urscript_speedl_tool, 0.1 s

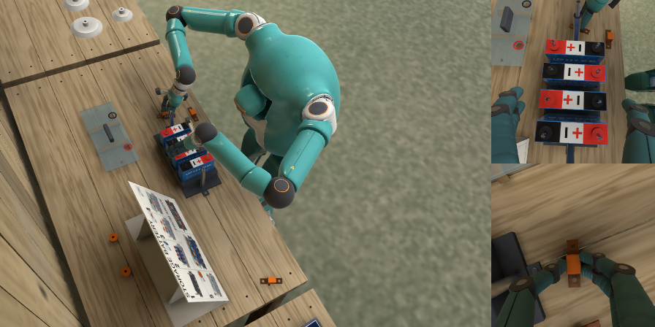R -160 1472 1138, -34 94 -6, -16 0 99, 16, tips 0 -16 145, 12 17 146, -12 17 146. L -48 1350 905, -23 89 39, 87 1 49, 126, tips 0 81 142, 12 -80 143, -12 -80 143. Base. Camera 1493, 10 84 53, 99 -11 0

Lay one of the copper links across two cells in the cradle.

speedl(in_tool([0.025, 0.000, -0.069, 0.00, 0.00, 0.00]), a=5) # right
rq_move(253) # right
set_thumb([0.000, 0.000, 0.000]) # right
set_index([0.000, 0.000, 0.000]) # right
set_middle([0.000, 0.000, 0.000]) # right
speedl(in_tool([0.016, -0.001, -0.064, 0.02, 0.00, -0.04]), a=5) # left
rq_move(0) # left
set_thumb([0.000, -0.060, 0.015]) # left
set_index([0.000, 0.065, 0.015]) # left
set_middle([0.000, 0.056, 0.016]) # left
set_base([0.000, 0.000, 0.00])
